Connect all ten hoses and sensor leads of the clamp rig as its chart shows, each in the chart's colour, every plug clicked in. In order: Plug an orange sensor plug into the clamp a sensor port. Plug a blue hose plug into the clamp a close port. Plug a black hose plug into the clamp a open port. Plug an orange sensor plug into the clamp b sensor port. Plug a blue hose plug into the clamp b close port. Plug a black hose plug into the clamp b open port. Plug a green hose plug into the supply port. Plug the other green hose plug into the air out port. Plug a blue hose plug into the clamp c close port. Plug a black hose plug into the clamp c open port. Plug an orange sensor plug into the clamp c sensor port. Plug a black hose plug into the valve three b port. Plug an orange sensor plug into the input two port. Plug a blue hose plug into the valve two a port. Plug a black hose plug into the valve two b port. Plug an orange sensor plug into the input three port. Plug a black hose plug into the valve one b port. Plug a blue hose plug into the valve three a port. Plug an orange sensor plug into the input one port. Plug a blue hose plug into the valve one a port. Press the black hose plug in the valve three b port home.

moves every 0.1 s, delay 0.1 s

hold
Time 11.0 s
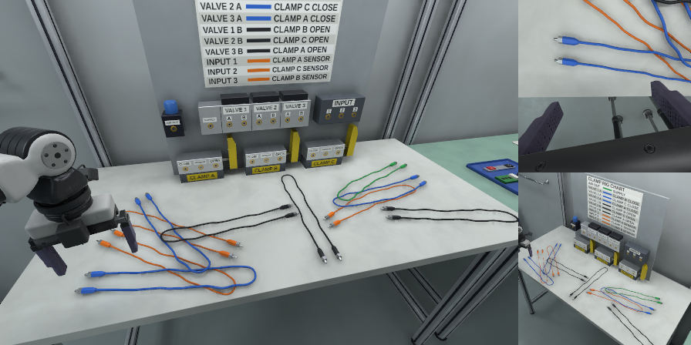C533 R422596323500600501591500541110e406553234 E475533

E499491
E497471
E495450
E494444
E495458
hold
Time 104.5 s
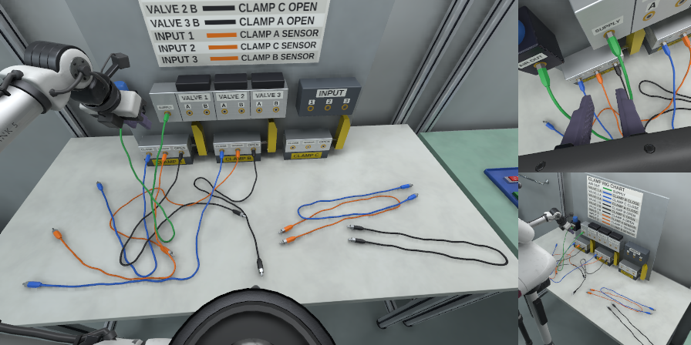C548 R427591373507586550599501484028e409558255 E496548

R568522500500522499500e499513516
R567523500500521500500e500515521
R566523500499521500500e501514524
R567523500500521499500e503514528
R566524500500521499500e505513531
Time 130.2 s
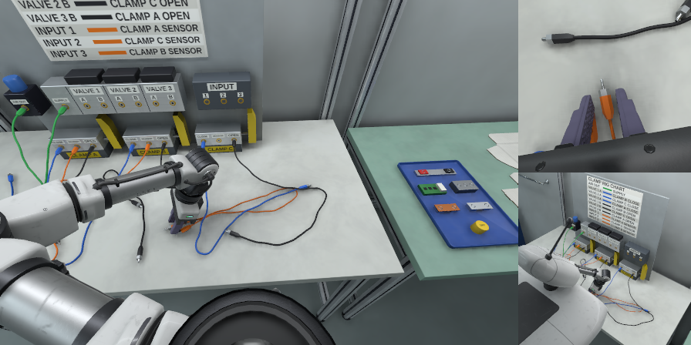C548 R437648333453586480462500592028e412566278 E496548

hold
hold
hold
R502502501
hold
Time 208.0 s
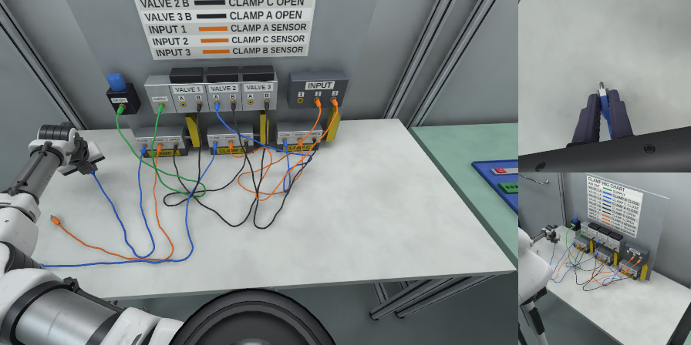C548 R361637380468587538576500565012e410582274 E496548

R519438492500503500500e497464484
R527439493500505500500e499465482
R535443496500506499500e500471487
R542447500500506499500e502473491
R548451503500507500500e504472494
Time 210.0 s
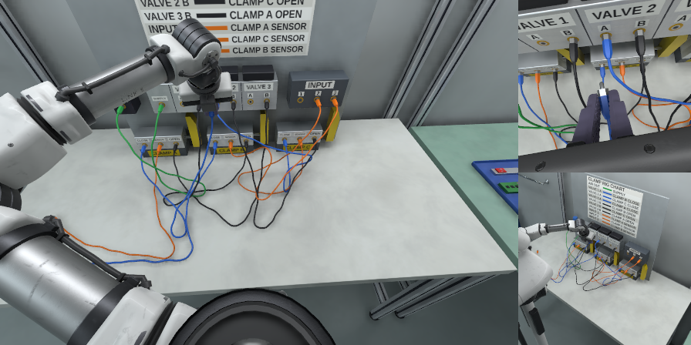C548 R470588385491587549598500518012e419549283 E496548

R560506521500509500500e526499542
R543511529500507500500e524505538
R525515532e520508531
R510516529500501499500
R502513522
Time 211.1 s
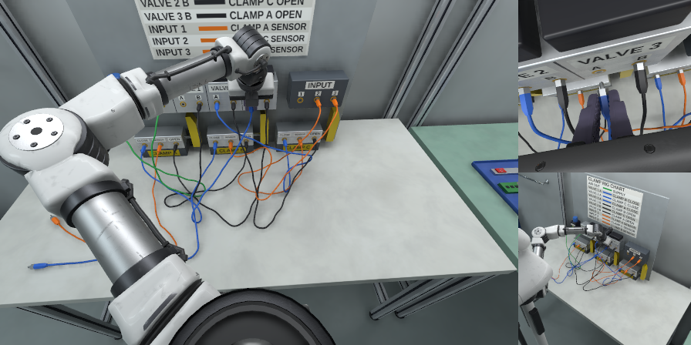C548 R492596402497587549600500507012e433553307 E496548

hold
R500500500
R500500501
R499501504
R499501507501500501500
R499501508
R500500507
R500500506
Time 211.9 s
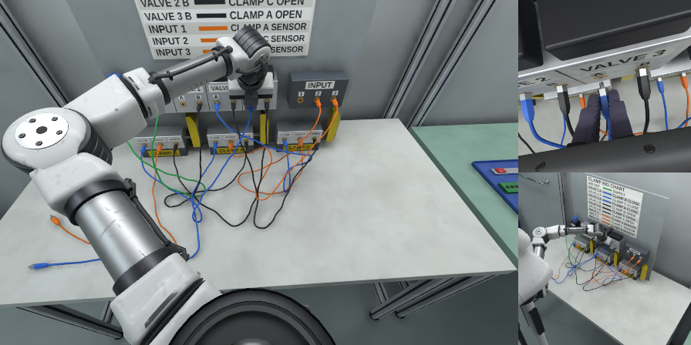C548 R492596404496587550600501507012e434553308 E496548

R500500506
R499499508
R499500510
R499500512502500500500
R498501514e503500503
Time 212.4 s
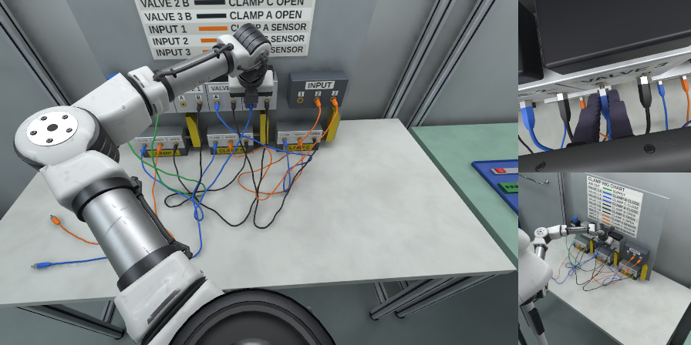C548 R492596406496587548600501507012e435554310 E496548

hold
hold
hold
R499501503
R499501499
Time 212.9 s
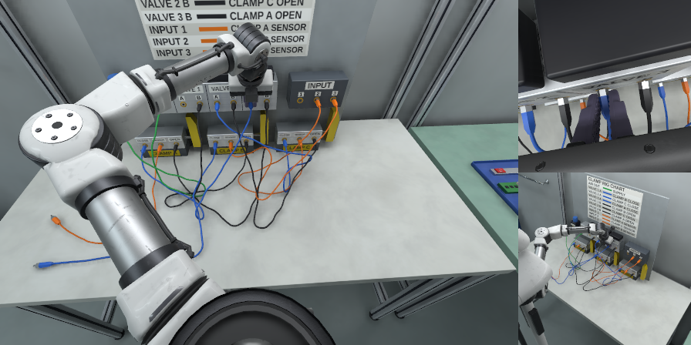C548 R492596408496587549600501506012e436554311 E496548

R500501498
R500500498
hold
R500500498500500500500
hold
hold
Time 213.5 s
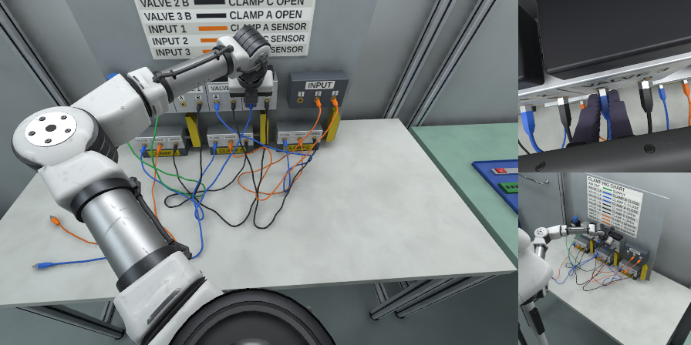C548 R492596407496586551600500507012e434554309 E496548

R500500498499500500516
hold
hold
hold
hold
hold
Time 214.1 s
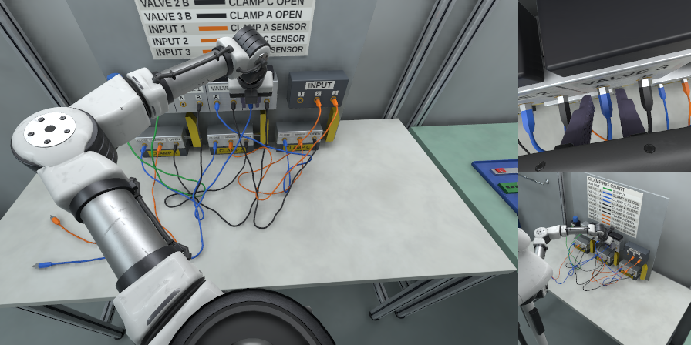C548 R492596407496586551600500507028e434554309 E496548

R500497496
R501490487
R497483475500499500500e490487483
R488478463500498500500e483483472
R473484457500495500500e475488462
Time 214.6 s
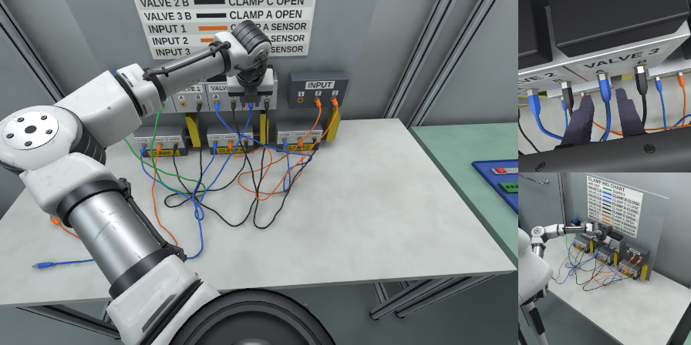C548 R491592400496586551600500507028e433552306 E496548

R456497459500492500500e470496455
R444511464499489500500e469505453
R438519469499488500500e472509453
R438521473499488499500e475512454
R437523474500488500500e479513455
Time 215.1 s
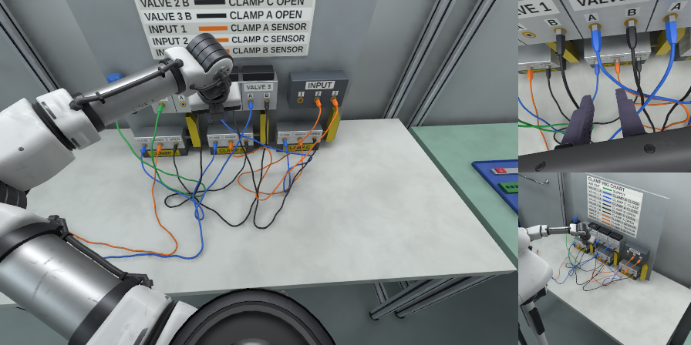C548 R467594382488586550597501523028e419550284 E496548

R437523475500488500500e482514456
R437524475500488500500e485515457
R438523475499488500500e487516458
R438523474499488500500e491514461
R438522475500488500500e493513461
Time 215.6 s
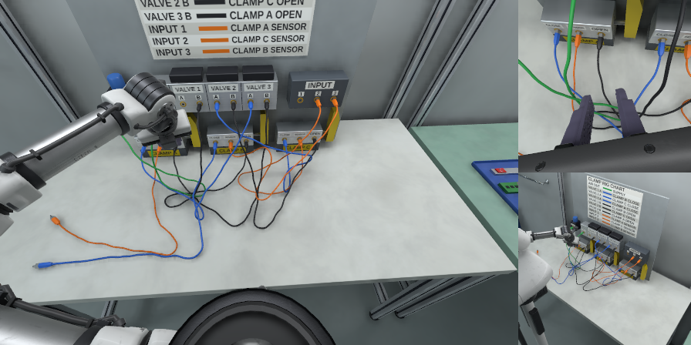C548 R436605369478586546591500542028e410558262 E496548

R437523475500488500500e495513463
R438523475500488500500e497513468
R438523474499488500500e498514470
R438523474500488500500e499515472
R438523474500488500500e500514476
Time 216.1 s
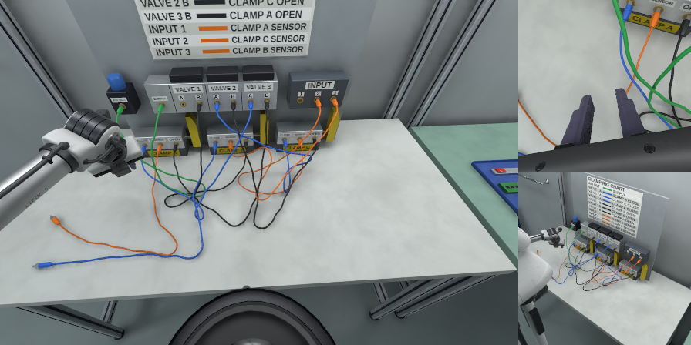C548 R405617356470587540580500560028e408565245 E496548

R438523474500488500500e501513479
R438523475500488501500e501513483
R439524475500489501500e500516489
R440525475500489500500e500514492
R446526477500490500500
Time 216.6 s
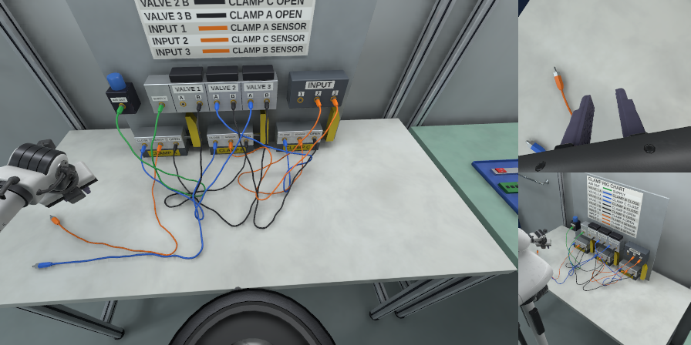C548 R373629344463586534567500575028e408573235 E496548

R453525480500492500500
R464521485500494500500
R475518489
R486512495500499501500
R494506498
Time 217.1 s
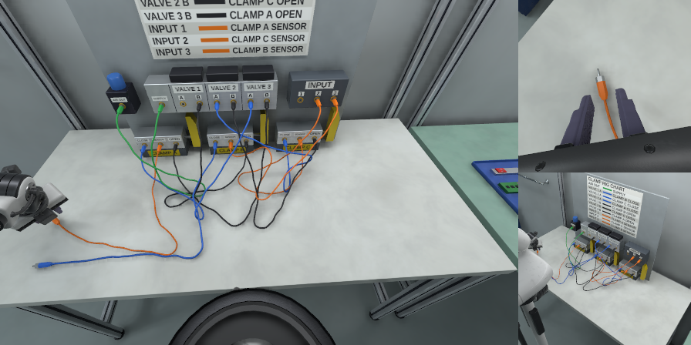C548 R354639336460587529558499581028e408579233 E496548

hold
hold
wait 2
R496504503500499500500
R493509505e498502511
R492515507500499500500
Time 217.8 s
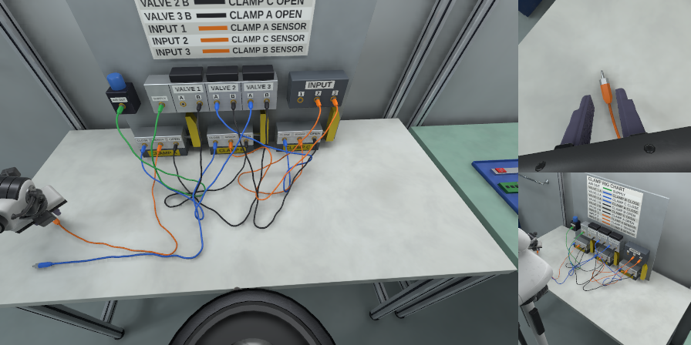C548 R352641336459586529557500582028e408581234 E496548

R493517506500498500500
R495516504
R496511502
R498506501
hold
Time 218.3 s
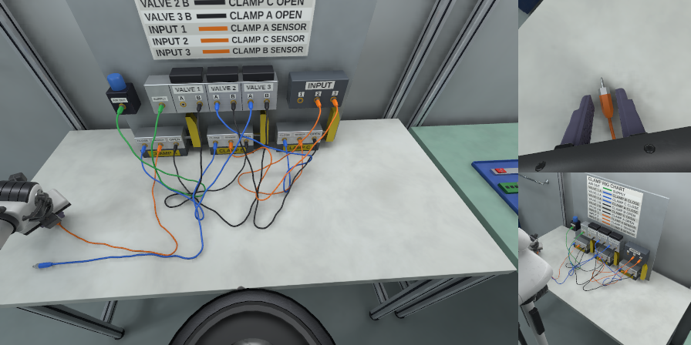C548 R349648338459587528556500583028e407585238 E496548

hold
R501500500500500500472
hold
hold
hold
hold
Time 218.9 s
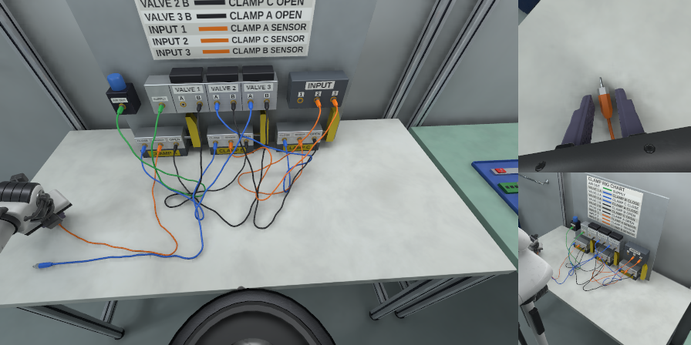C548 R350648338459587528556500583020e407585238 E496548

hold
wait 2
R501489501
R504477501500501500500e499486499
R514463504500502500500e499477497
R526457507500503500500
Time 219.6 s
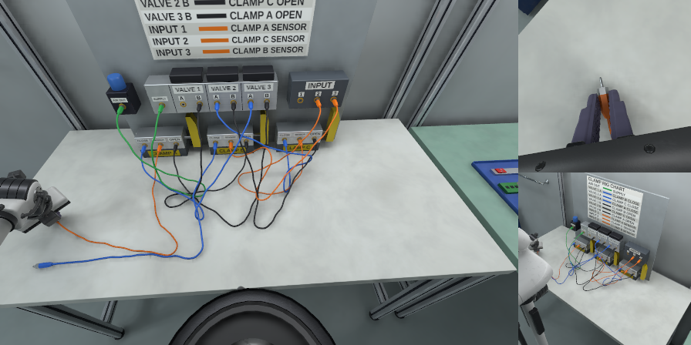C548 R350645338459587528556500583012e407583238 E496548

R543459512500506500500
R554466515500508500500e501479497
R562476518500509499500e501482500
R565481519500510499500e500486505
R567484519500510499500e500488508
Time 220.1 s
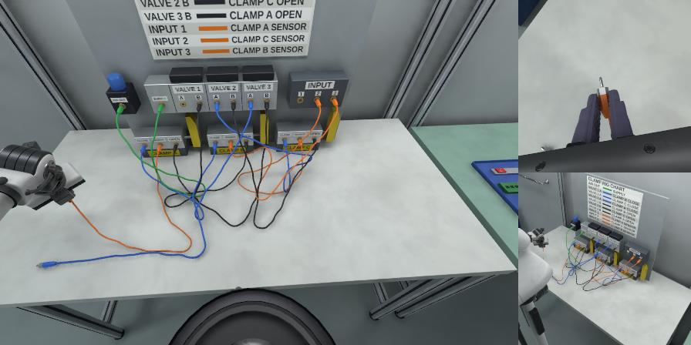C548 R372626344461586533564500576012e408572236 E496548

R567484519500510500500e500487512
R566486519500510500500e500489516
R566485519500510500500e500489521
R566485518500509499500e500490524
R567485519500509499500e501488529
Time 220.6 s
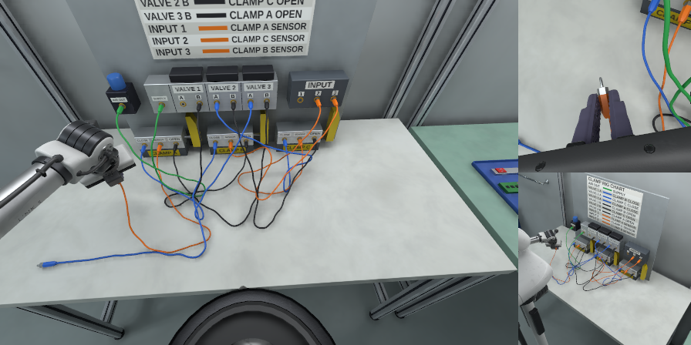C548 R405619354467586539577500564012e408566242 E496548

R567486519500510499500e502489532
R567486519500510500500e503489535
R566485518500510500500e505490538
R566485518500510500500e508488542
R566485518500510499500e512487545
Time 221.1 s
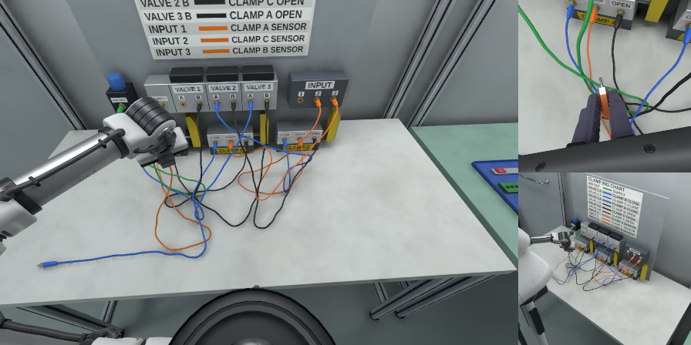C548 R438611363474586543586500551012e409560258 E496548

R566485518500510500500e514487546
R566485518500510500500e518488548
R566486518500510500500e521488548
R566486518500509499500e525489549
R566485518500509499500e529490549
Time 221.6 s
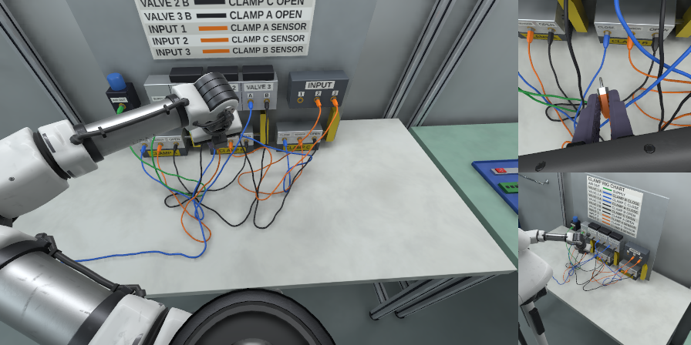C548 R472604372482586547594500535012e417553282 E496548

R566485518500510500500e532489547
R566486518500510500500e537490546
R567486519500510500500e539491544
R566487521500510500500e542494542
R563489525500509500500e544496539
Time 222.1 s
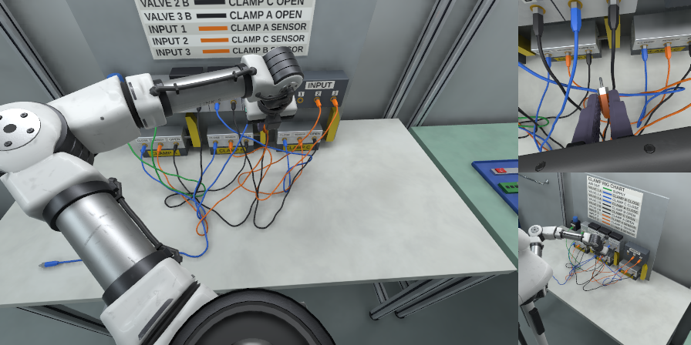C548 R505597381490587549598500520012e433548305 E496548

R557492530501508500500e544500536
R544498535501507500500e539504530
R528504537e530508523
R512507533500502499500e519510515
R503507526e511508509
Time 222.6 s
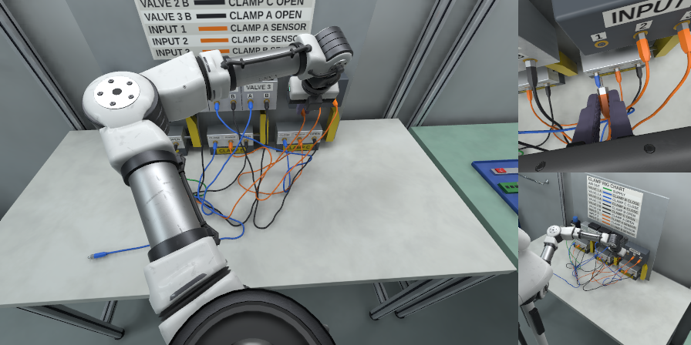C548 R530594396496587549600501507012e454549322 E496548

R498505514
R498502505501500500500
hold
hold
hold
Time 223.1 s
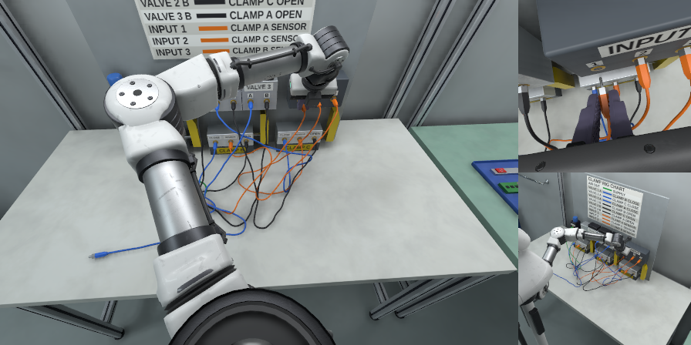C548 R531596403497587550600500506012e457551324 E496548

R500500503
R499500506
R499500508
R499500507
R500500506
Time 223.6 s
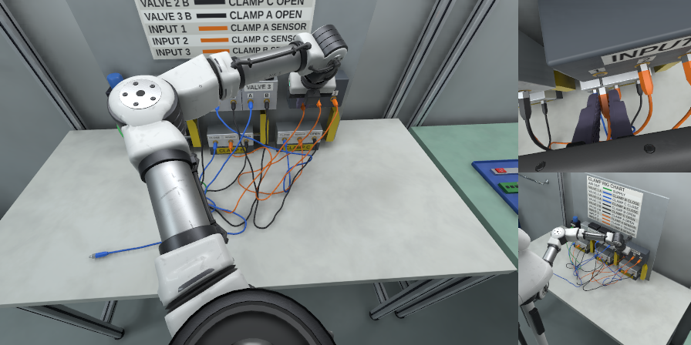C548 R531596405497587550600500506012e457551325 E496548

R500500507501499501500
R499500509
R499500512
R499500513
R499500512502500500500
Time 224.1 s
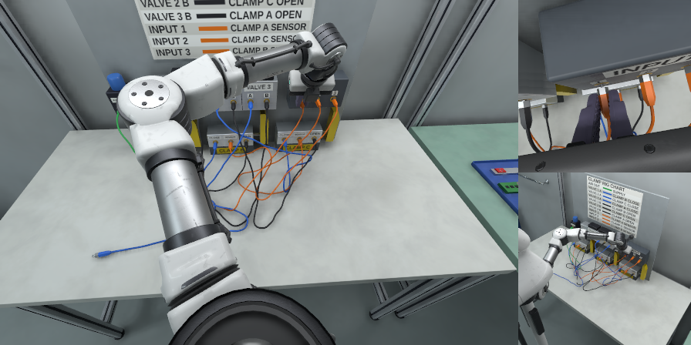C548 R531596408496587549600501507012e460552327 E496548

R499501511
hold
hold
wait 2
R499501503
R500501499
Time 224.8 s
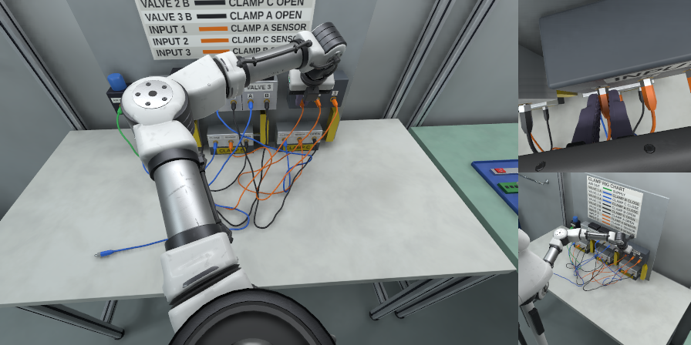C548 R531596410496587549600501507012e461553327 E496548

R500500498
R500500498501500500500
hold
hold
R500500498500500500516
hold
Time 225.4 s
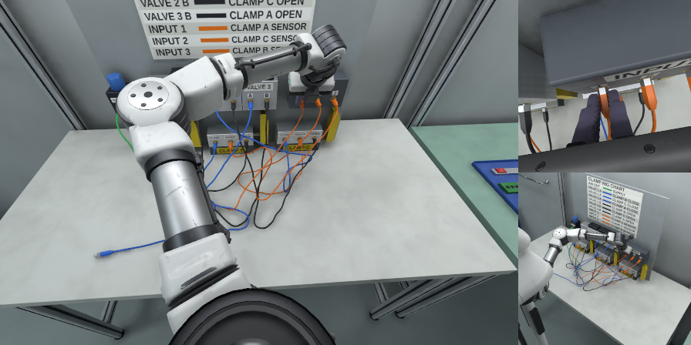C548 R531596409496585552600501507012e459553326 E496548

hold
hold
hold
hold
R500499499
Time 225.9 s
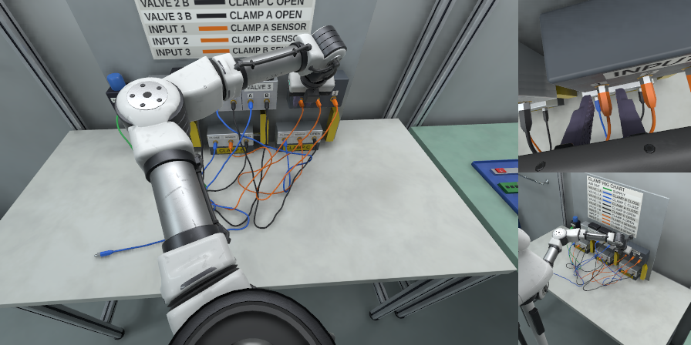C548 R531596408496585552600501507028e459553326 E496548

R500494493e498493497
R500487484e494488493
R496481471499498500500e487486488
R488480460499495500500e479497487
R473488455500489500500e470501482
